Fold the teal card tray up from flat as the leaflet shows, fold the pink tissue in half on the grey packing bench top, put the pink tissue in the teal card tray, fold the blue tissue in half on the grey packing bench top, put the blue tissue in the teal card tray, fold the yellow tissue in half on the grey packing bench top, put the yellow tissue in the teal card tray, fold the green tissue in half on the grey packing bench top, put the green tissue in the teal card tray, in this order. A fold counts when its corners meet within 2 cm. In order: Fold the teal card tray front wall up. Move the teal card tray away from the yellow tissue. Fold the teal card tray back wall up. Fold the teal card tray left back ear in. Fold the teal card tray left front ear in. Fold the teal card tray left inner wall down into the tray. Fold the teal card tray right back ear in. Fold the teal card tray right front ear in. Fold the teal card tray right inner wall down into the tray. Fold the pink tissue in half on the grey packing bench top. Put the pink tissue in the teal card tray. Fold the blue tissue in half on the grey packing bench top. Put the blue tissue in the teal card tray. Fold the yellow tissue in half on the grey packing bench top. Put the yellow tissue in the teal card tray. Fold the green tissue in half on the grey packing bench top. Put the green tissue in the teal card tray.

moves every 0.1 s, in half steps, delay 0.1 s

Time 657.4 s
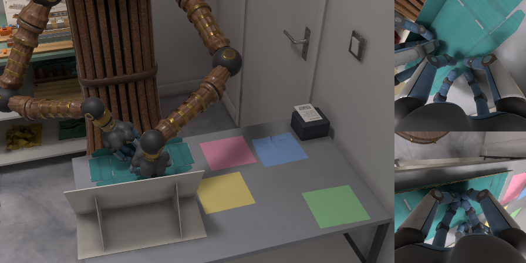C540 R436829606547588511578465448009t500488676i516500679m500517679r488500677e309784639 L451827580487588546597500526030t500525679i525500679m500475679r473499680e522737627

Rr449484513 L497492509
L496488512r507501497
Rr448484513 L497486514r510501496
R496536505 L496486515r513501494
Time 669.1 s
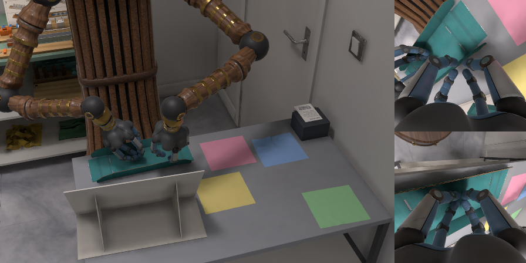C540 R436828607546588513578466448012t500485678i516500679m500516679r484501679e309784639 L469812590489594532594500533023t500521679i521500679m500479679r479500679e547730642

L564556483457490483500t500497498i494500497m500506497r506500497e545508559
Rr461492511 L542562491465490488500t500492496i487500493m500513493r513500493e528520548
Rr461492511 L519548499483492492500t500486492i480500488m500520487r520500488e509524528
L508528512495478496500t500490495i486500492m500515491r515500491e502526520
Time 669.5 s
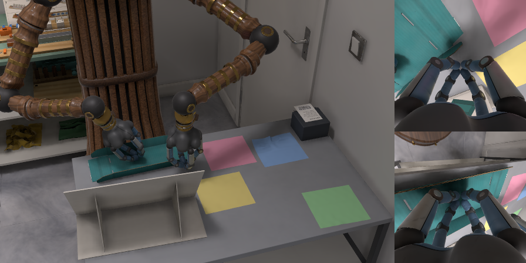C540 R436828607546588512578466448012t500485678i516500679m500516679r484500679e309785639 L484824586499600501591500541005t500514675i511501673m500489674r489501674e558730654

Rr461492511 L508512526499452498500t500507505i509499506m500491506r490499506e508530533
Rt500480508 L508504540500430500500m500490506r490499506e513536547
L503500547500420500500t500506503m500492504e511542551
Rt500481508 L494504548500418500500i509500504e501552548
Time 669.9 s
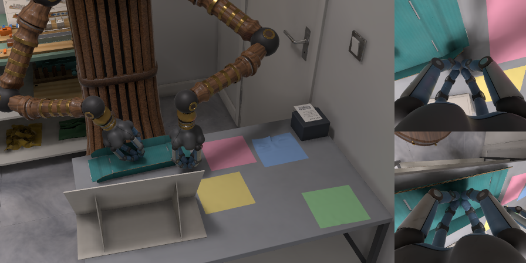C540 R436828607546588512578466448012t500485678i516500679m500516679r484500679e310784639 L486825592500600500568500574017t500519679i513500676m500482678r482500678e559737662

Rr460492511 L485504545500418500500i509500504e493556543
L476504539502418499500i507499503e483558536
L467502533502420499500i506499502e472560526
L461502524502422499500e465562519
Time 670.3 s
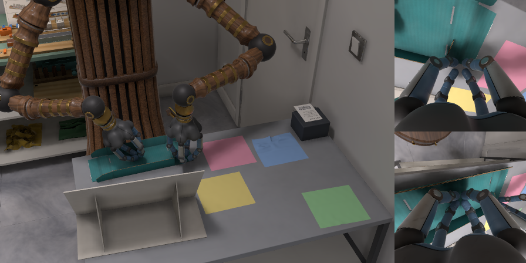C540 R436828607546588512578466448012t500485678i516500679m500516679r484500679e310784639 L483826601499600500512501599020t500520679i521500679m500481679r481500679e559748672

Rt500482509 L460502516502422499500i503500501e459562511
Rr460491511 L461502507502424499500i501500501e456560506
L461502500500430500500i500499500e453556503
Rt500481508 L471502496499446498500i499500500
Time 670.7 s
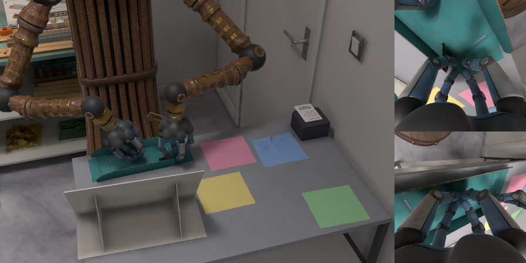C540 R436828607546588512578467448011t500486678i516500679m500516679r484501679e310784639 L475826604499600500461500592020t500520679i523500680m500481679r481500679e550762676

L486502497501474497500i498500499
Rr459490511 L497500499i497500499
Rr459489511 L501500502500500500500
Li498500499
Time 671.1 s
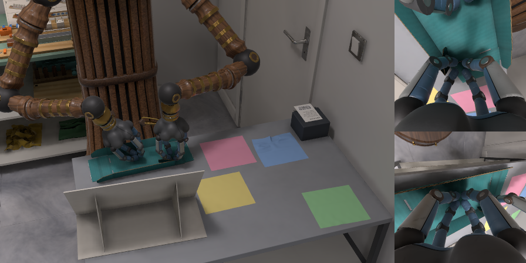C540 R436828607546588513579467448011t500486678i516500679m500516679r484501679e310784638 L472826603500600500440500580020t500520679i521500679m500481679r481500679e545767675

hold
Rr459489511 L504494502
L515480504
Rr459488511 L525468507e527474504
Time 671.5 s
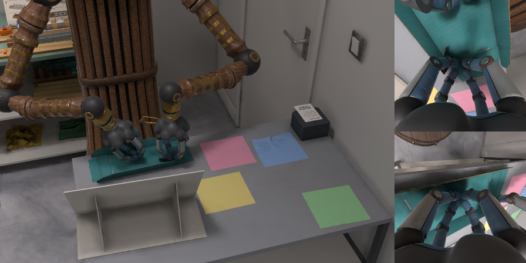C540 R436828607546588513578467448011t500486678i516500679m500516679r484501679e310785639 L472825604500600500440500580020t500520679i520500679m500481679r481500679e545767676

L530460508e545448495
L520458522500506500500e542452501
L497464553500518500500e539456507
Rt500481508r458488511 L477476579501526502500e541450506
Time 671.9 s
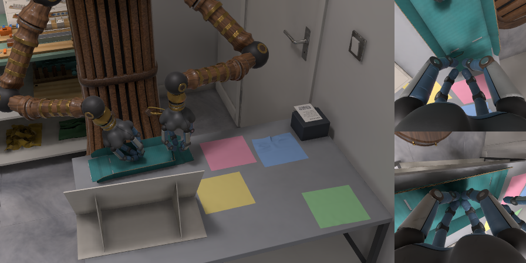C540 R436828607546588513579467448011t500485678i516500679m500516679r484501679e310784639 L477816608500600499443501582020t500520679i520500679m500481679r481500679e553759677

Rr458487511 L470490591503530501500e532464512
L471504592503532501500e519486521
L471512592503530501500e513496523
L472524587503530501500e509498520
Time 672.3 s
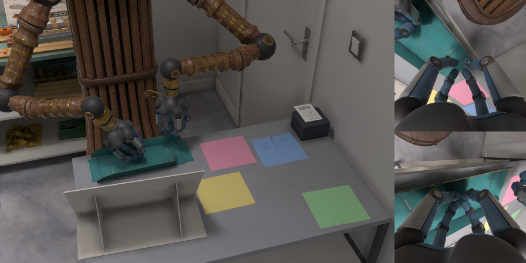C540 R436828607546588513578467448011t500485678i516500679m500516679r484501679e310784639 L471815628500600499463501593020t500520679i520500679m500481679r481500679e560752680

L474544576502530499500e506500515
Rr458487511 L481550554502526499500e503506515
L493540525501518502500e499512520
Rr458486511 L507526500501524502500e505498511
